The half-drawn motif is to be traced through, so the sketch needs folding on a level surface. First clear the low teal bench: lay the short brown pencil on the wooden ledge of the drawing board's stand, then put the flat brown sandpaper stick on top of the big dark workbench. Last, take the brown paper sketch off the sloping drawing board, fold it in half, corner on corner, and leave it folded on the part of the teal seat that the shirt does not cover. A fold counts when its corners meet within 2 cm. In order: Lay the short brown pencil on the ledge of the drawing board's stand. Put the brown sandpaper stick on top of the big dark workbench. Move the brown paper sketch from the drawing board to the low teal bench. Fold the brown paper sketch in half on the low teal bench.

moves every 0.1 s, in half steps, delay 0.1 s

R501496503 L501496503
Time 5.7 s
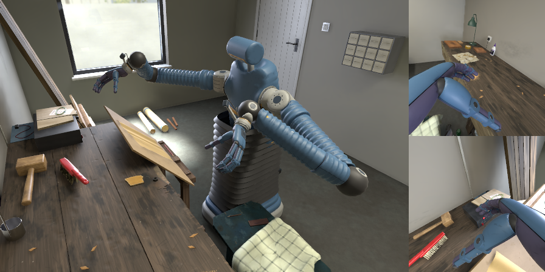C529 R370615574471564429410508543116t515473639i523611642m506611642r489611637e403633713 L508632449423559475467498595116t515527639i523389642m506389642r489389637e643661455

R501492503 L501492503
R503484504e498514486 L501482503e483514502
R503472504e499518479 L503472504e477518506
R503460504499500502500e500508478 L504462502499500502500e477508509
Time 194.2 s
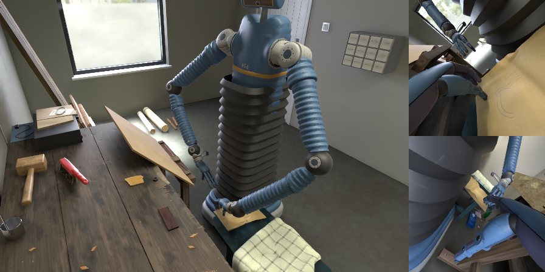C529 R503790611514598484550479416116t516480641i526652619m504672618r483656619e441657712 L529798546485595526547530417033t515467644i523418642m506419642r490418638e626667493

L503498500492498496500
L503498500483500490500
L500500500475500486500
L500500503471500484500
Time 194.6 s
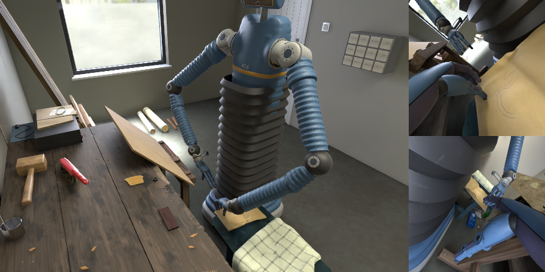C529 R503790611514598484550479416116t516480641i526652619m504672618r483656619e441657712 L530798546490598518549520415032t515466644i523418642m506419642r490418638e624664490

L501500504471500484500
L499500506474500484500e406460462
L499500506477500485500e424476481
L499502508477500485500
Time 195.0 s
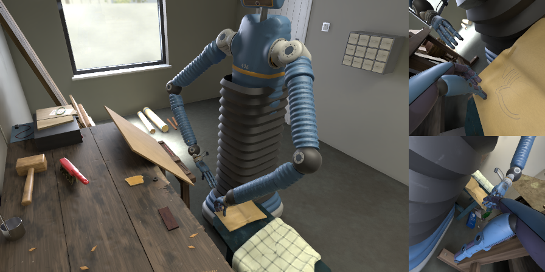C529 R503790611514598484550479416116t516480641i526652619m504672618r483656619e441657712 L530799545501600498550498413031t515465644i523418642m506419642r490418638e607655480

L497502510474500484500e487522519
L497504510470500482500
L497506510466500480500
L496506508464500481500
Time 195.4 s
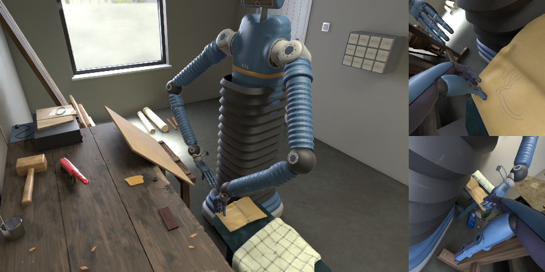C529 R503790611514598484550479416116t516480641i526652619m504672618r483656619e442657712 L530799546513597478548475416032t514466644i523419642m506419642r490418638e602657482

L495508506467500482500
L496508505470500482500
L498506504472500485500
L500506503476500488500
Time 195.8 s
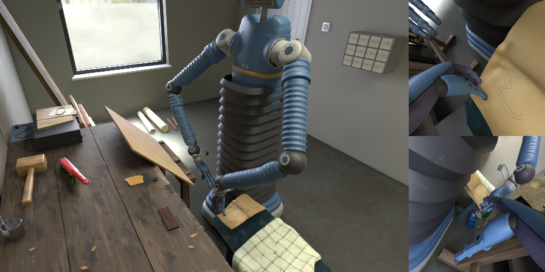C529 R503790611514598484550479416116t516480641i526652619m504672618r483656619e442657712 L529800546525587457543450425033t515467644i523420642m506419642r490418638e596664489

L501504502486500491500
L502502499494500495500
hold
L503500498500500500500
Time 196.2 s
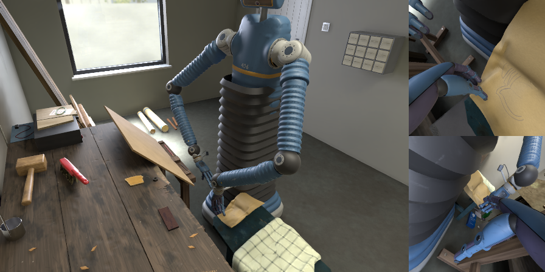C529 R503790611514598484550479416116t516480641i526652619m504672618r483656619e441657712 L529800547530581449541441430033t515467644i523419642m506419642r490418638e592667493

L505498496506500505500
L505496494516500508500
L507494493524500512500
L507494493530500518500
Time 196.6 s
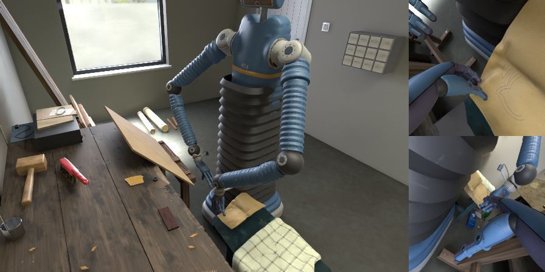C529 R503790611514598484550479416116t516480641i526652619m504672618r483656619e442657712 L529800547526586455543448426034t515467644i523418642m506419642r490418638e594666491

L507492490534500520500
L507494490536500519500
L506494491536500519500e510464466
L506494491533500518500e498464467
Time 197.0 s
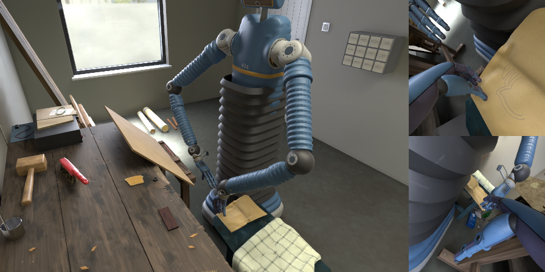C529 R503790611514598484550479416116t516480641i526652619m504672618r483656619e442657712 L530799546514596477548473417035t514468644i523418642m506419642r490418638e602660485

L506494491529500516500e500472476
L506496491525500514500e512486489
L504496492522500514500e534504503
L503498493523498515500
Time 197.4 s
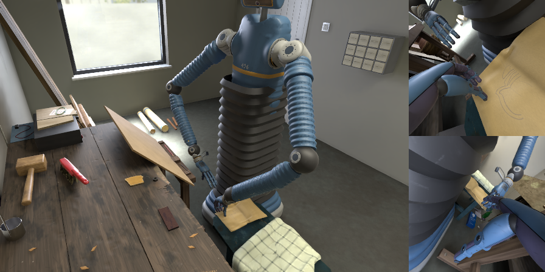C529 R503790611514598484550479416116t516480641i526652619m504672618r483656619e441657712 L530799545503600496549495413034t514467644i523418642m506419642r490418638e603654480

L505498494527498517500
L505496494527500517500
L504498492526500516500
L503498493522500514500
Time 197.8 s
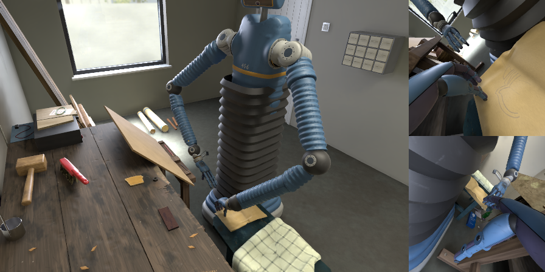C529 R503790611514598484550479416116t516480641i526652619m504672618r483656619e441657712 L530798545492599515549517414034t515467644i523418642m506419642r490418638e620661486

L502498496514498509500
L502498499506498505500
L500498500
hold
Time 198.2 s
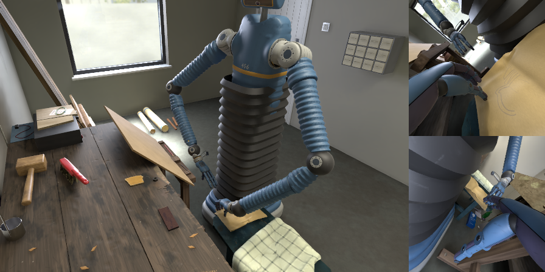C529 R503790611514598484550479416116t516480641i526652619m504672618r483656619e441657712 L530798544486596524548527417033t515467644i523418642m506419642r490418638e627665492

hold
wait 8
L500498503496500498500
L499500506488500494500
L496500508479500488500
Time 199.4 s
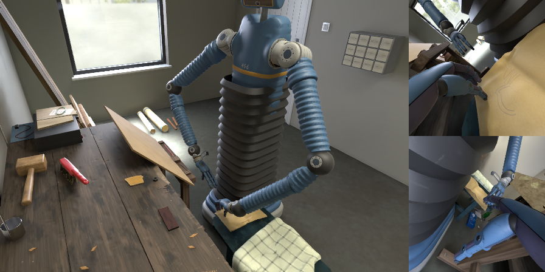C529 R503790611514598484550479416116t516480641i526652619m504672618r483656619e441657712 L530798544487597523549526417033t515467644i523418642m506419642r490418638e627665492

L494500509473502483500
L494500509471502484500e413460454
L496500508474500484500e419468467
L499502508475500486500e430480481
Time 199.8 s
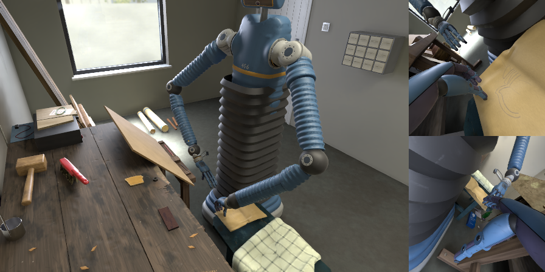C529 R503790611514598484550479416116t516480641i526652619m504672618r483656619e441657712 L530799545497600505550506413033t515466644i523418642m506419642r490418638e613658483

L499502508475500486500
L499502508474500484500e468510511
L497504510473500483500
L496504508469500481500
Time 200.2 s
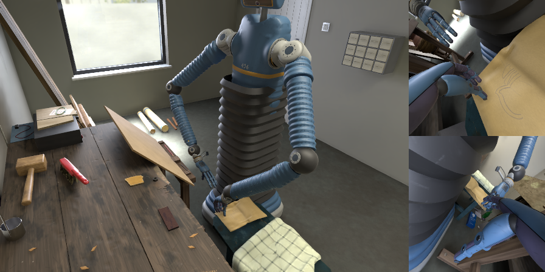C529 R503790611514598484550479416116t516480641i526652619m504672618r483656619e441657712 L530799546508599487549485414032t514466644i523419642m506419642r490418638e603656481

L496506508466500480500
L497508507466498483500
L497508507467500482500
L496508505466500480500
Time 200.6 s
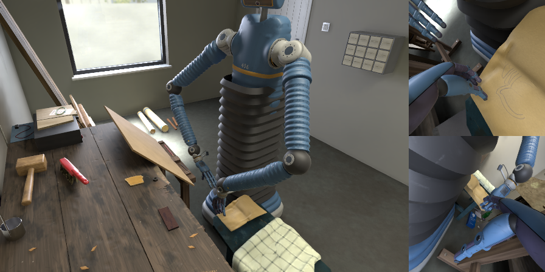C529 R503790611514598484550479416116t516480641i526652619m504672618r483656619e442657712 L529800546521591464546459421033t515467644i523419642m506419642r490418638e599662488

L498508504467500482500
L501508504470500482500
L501508502474500484500
L501506502478500486500
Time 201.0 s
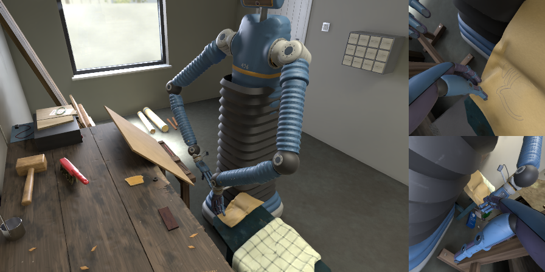C529 R503790611514598484550479416116t516480641i526652619m504672618r483656619e441657712 L529801547532577445539436433033t515467644i523419642m506419642r490418638e589668495

L503504500484500492500
L503502500491500494500e478506514
L503500500495500496500
L502500499
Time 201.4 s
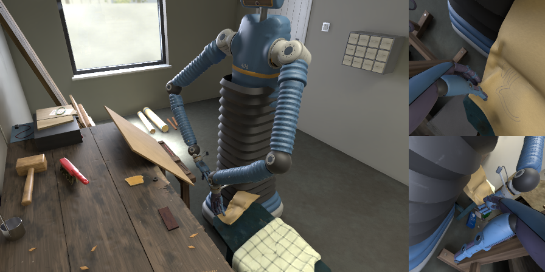C529 R503790611514598484550479416116t516480641i526652619m504672618r483656619e441657712 L529801547537568436534426442033t515467644i523419642m506419642r490418638e584671500

L503498498505500504500
L505496496513500508500
L505494494521502512500
L505492494529502516500
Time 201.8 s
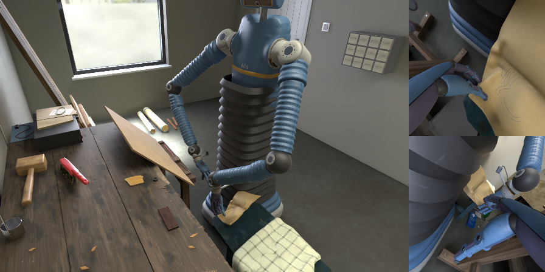C529 R503790611514598484550479416116t516480641i526652619m504672618r483656619e441657712 L529801547536570438536429440034t515468644i523419642m506419642r490418638e585670499

L507490493533500518500
L506490491534500520500
L507490493536500519500
L507492493536500519500
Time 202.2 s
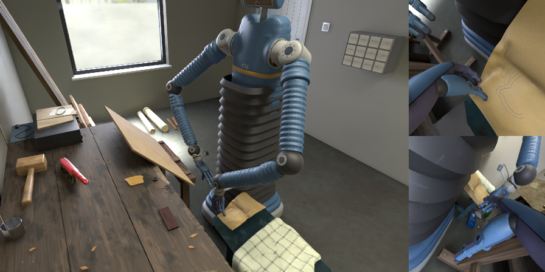C529 R503790611514598484550479416116t516480641i526652619m504672618r483656619e441657712 L529800546525586455543448426035t515468644i523418642m506419642r490418638e595665491

L506492491534500520500
L506492491534500520500
L506492491533500518500e503464466
L507494493532500517500e496468471
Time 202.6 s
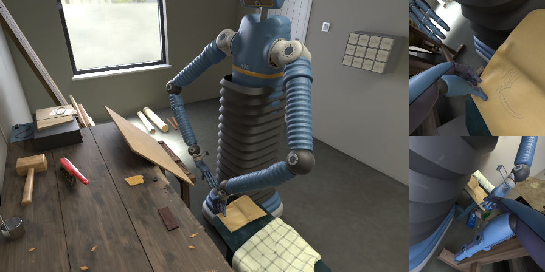C529 R503790611514598484550479416116t516480641i526652619m504672618r483656619e442657712 L530799546513597478548474416035t514469644i523418642m506418642r490418638e603659484

L505496494529498516500e507480483
L505496494525498514500e526498499
L503496493522498514500e553518516
L504498495523500515500
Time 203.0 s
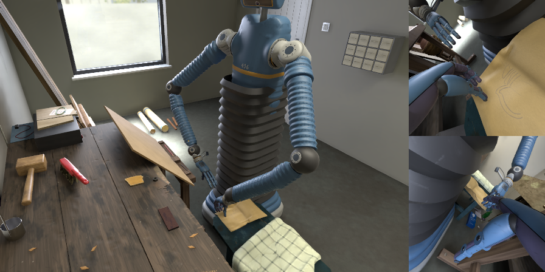C529 R503790611514598484550479416116t516480641i526652619m504672618r483656619e441657712 L530799545502600498550497413035t514468644i523418642m506418642r490418638e605654480

L504498495526500516500
L505498494526500516500
L504498495521498515500
L502498496513498511500
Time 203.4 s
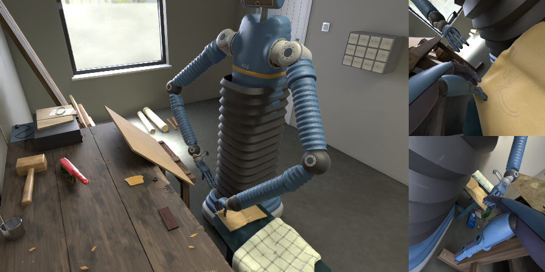C529 R503790611514598484550479416116t516480641i526652619m504672618r483656619e442657712 L530798545492599515549517414034t514468644i523418642m506418642r490418638e621662487

hold
hold
hold
hold
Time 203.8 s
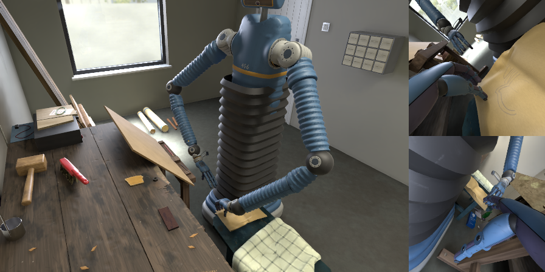C529 R503790611514598484550479416116t516480641i526652619m504672618r483656619e441657712 L530798544488597520549524416034t515467644i523418642m506418642r490418638e626664491

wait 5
L500498500495500496500
L500500497487500492500
L503500493479500488500
L506500491475500486500
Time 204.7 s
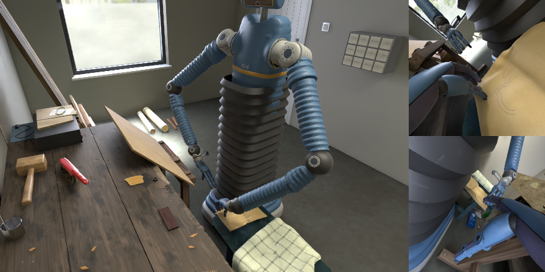C529 R503790611514598484550479416116t516480641i526652619m504672618r483656619e442657712 L531798544491598516549519415032t515465644i523418642m506418642r490418638e623663488

L508500487475500486500
L508500484478500486500
L512500479483498490500
L514500478492496496500
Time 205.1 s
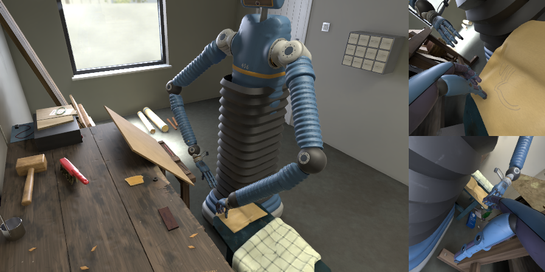C529 R503790611514598484550479416116t516480641i526652619m504672618r483656619e441657712 L532799541501600499550499414030t515464644i523418642m506418642r490418638e610654479

L517500476498494497500
L516500474499492498500e511494495
L514502475e509494496
L512502479500496500500
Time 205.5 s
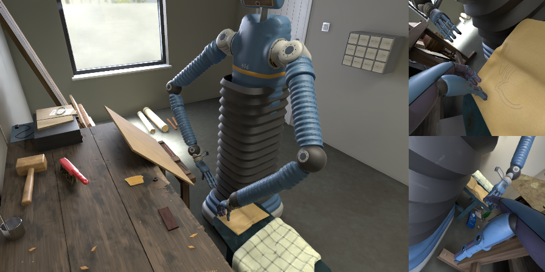C529 R503790611514598484550479416116t516480641i526652619m504672618r483656619e442657712 L535798536503600496554495416034t515467644i523418642m506418642r490418638e610651477

L511500485499496498500
L507500490
L504502495
hold
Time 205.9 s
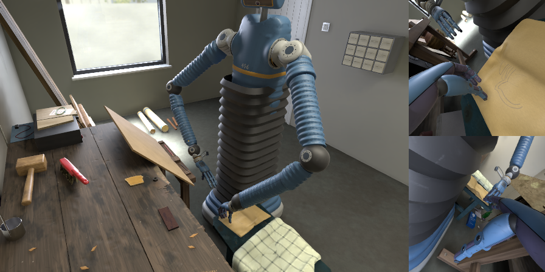C529 R503790611514598484550479416116t516480641i526652619m504672618r483656619e441657712 L537798532503600496556495417034t515467644i523418642m506418642r490418638e612650476

hold
hold
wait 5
L502480499
L504458499498498501500
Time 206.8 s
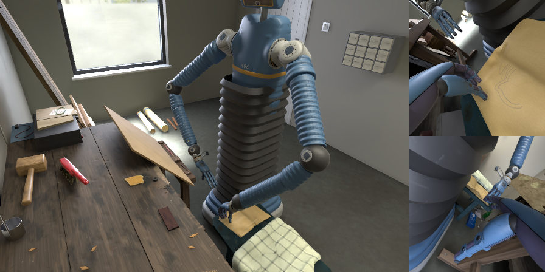C529 R503790611514598484550479416116t516480641i526652619m504672618r483656619e441657712 L537798532503600496556495417034t515467644i523418642m506418642r490418638e612650476

L508442501500492503500
L517440503501482504500
L526450506502474506500
L527468507502474506500
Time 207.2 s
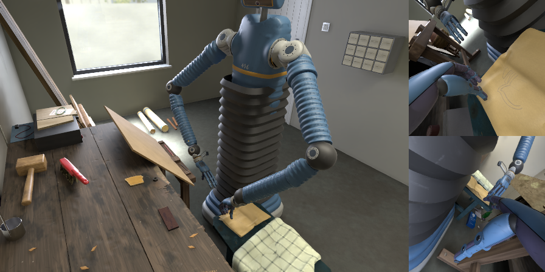C529 R503790611514598484550479416116t516480641i526652619m504672618r483656619e441657712 L539789532502600496561496421033t515467644i523419642m506418642r490418638e618643472

L516486506
L505494504501496502500
hold
L500498500
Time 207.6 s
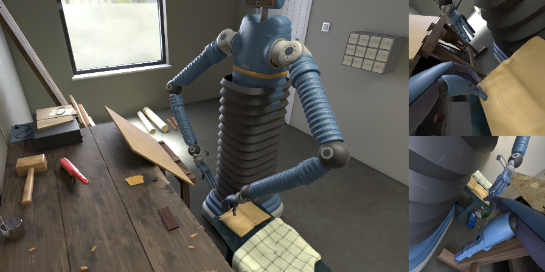C529 R503790611514598484550479416116t516480641i526652619m504672618r483656619e442657712 L542785533499600497570498428033t515467644i523419642m506418642r490418638e629643473

hold
L502496503500498500500
L511492505500492503500
L518490504501484504500
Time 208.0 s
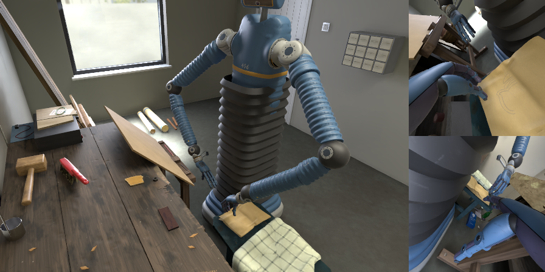C529 R503790611514598484550479416116t516480641i526652619m504672618r483656619e441657712 L542785533500600497570498429033t515467644i523419642m506418642r490418638e629643473

L526488506502476506500e578516533
L525486507503472508500e588520543
L528486505501472509500e595522553
L527486507500474507500e594522558
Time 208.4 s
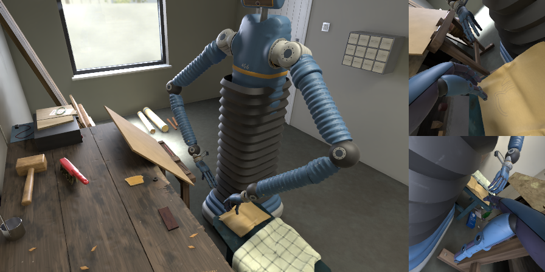C529 R503790611514598484550479416116t516480641i526652619m504672618r483656619e441657712 L547783534496600499581502441033t515467644i523419642m506418642r490418638e645646480

L527486507500474507500e589520562
L528486505500474507500e586520568
L528488505500474507500e584520572
L527488507500472507500e582520579
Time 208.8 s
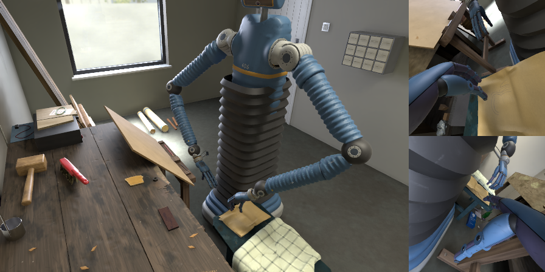C529 R503790611514598484550479416116t516480641i526652619m504672618r483656619e441657712 L552780535492600499590507458033t515467644i523419642m506418642r490418638e664650492

L527486507501472509500
L529486506501472509500
L530486508501468509500e579520610
L533484511501466509500e579522628
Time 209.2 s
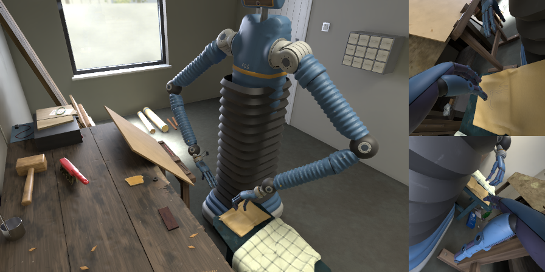C529 R503790611514598484550479416116t516480641i526652619m504672618r483656619e441657712 L558778535487599498597513477033t515467644i523419642m506418642r490418638e681653510

L534484510501466509500
L536484509501464509500
L536484509501464509500
L535484511501464509500
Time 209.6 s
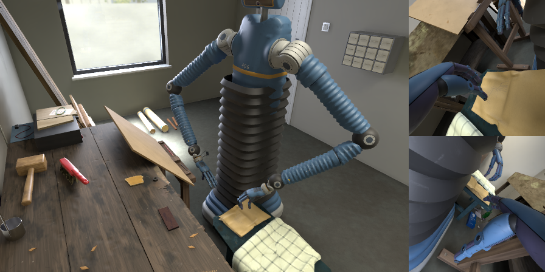C529 R503790611514598484550479416116t516480641i526652619m504672618r483656619e441657712 L565775537481598496598519503033t515467644i523419642m506418642r490418638e697656537

L533484511500466507500
L530486511500468507500
L520490508500474507500
L514492505499482506500
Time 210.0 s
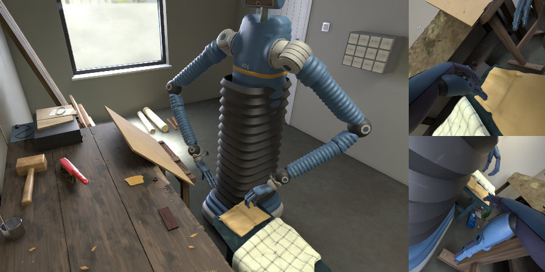C529 R503790611514598484550479416116t516480641i526652619m504672618r483656619e441657712 L572772538477597493593524527033t515467644i523419642m506418642r490418638e705658569

L507494503
hold
L498498501500498500500
hold
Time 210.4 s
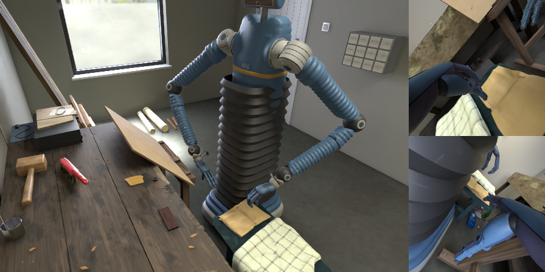C529 R503790611514598484550479416116t516480641i526652619m504672618r483656619e441657712 L574771539476597491590526534033t515467644i523419642m506418642r490418638e705658581

hold
hold
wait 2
L499500498
hold
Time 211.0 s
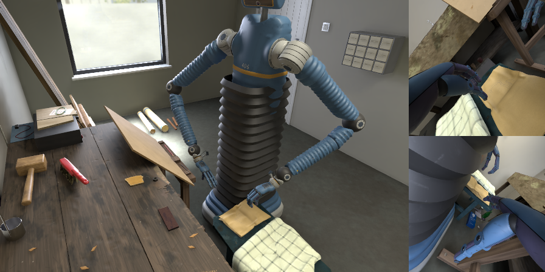C529 R503790611514598484550479416116t516480641i526652619m504672618r483656619e441657712 L574771539476597491590526535033t515467644i523419642m506418642r490418638e705658582

hold
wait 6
L504508502502498496500
L507520507505492489500
L513532511508488484500
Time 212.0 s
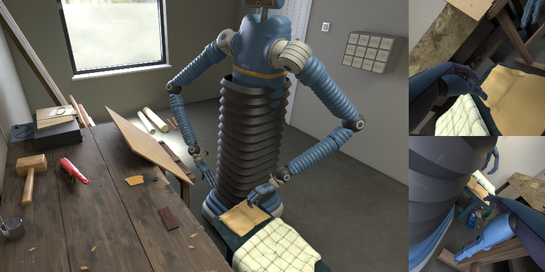C529 R503790611514598484550479416116t516480641i526652619m504672618r483656619e441657712 L575773539478597491590524537033t515467644i523419642m506418642r490418638e704659582

L515540511512484479500
L518546512512482476500
L518548512511482475500
L515548511509486479500
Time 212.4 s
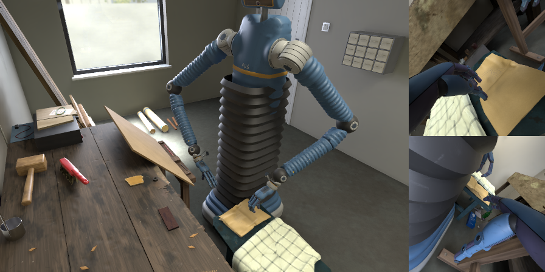C529 R503790611514598484550479416116t516480641i526652619m504672618r483656619e441657712 L578781541491600497588509547033t515467644i523419642m506418642r490418638e700663588

L510546507507490485500
L508542504504494492500
L504538502502496496500
L500532500
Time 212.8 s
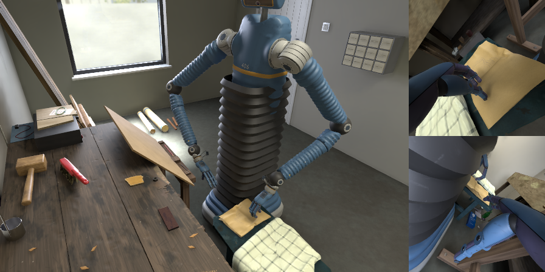C529 R503790611514598484550479416116t516480641i526652619m504672618r483656619e441657712 L582792543503600502584496554033t515467644i523419642m506418642r490418638e694669592

L500526500
L501514502
L500504500
hold
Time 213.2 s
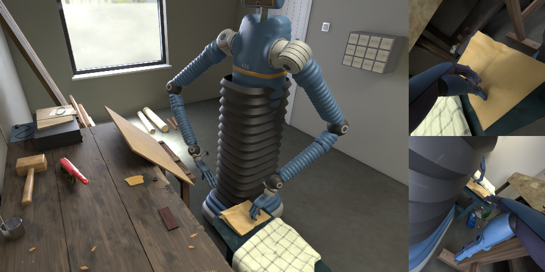C529 R503790611514598484550479416116t516480641i526652619m504672618r483656619e441657712 L582797543503600502584496555033t515467644i523419642m506418642r490418638e691671593

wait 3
L502498499
hold
hold
L502500499
hold
hold
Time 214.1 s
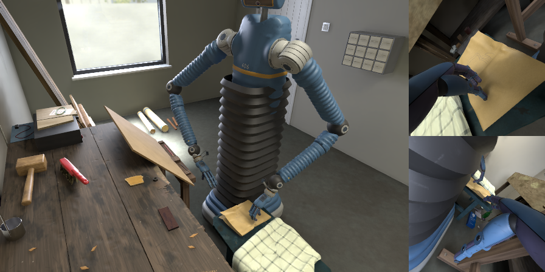C529 R503790611514598484550479416116t516480641i526652619m504672618r483656619e441657712 L582797543504600502584496555033t515467644i523419642m506418642r490418638e691671593

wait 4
L500504500
L500508500
L500510500
L500510500
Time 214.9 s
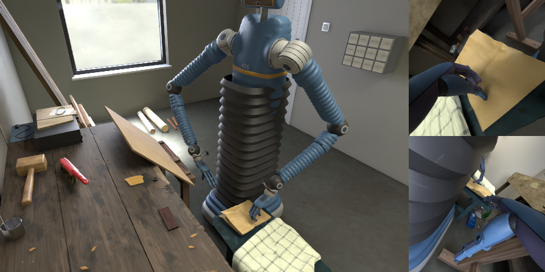C529 R503790611514598484550479416116t516480641i526652619m504672618r483656619e441657712 L582798543504600502584496555033t515467644i523419642m506418642r490418638e690671593

L500510500
L503498500
hold
hold
